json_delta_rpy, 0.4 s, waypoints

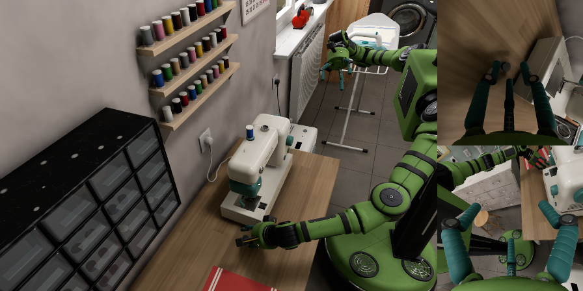R 353 -62 375, -6 91 -41, 99 11 10, 102. L 596 492 40, 61 -31 -73, 65 -32 69, 41. Camera 427 1023 913, 31 -71 -63, -94 -32 -11

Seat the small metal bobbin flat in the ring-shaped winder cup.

{"right": {"position": {"x": 0.1, "y": -0.2, "z": -0.4}}, "left": {"position": {"x": 13.4, "y": -7.7, "z": -16.2}, "rotation": {"roll": -0.2, "pitch": 0.5, "yaw": 0.5}}}
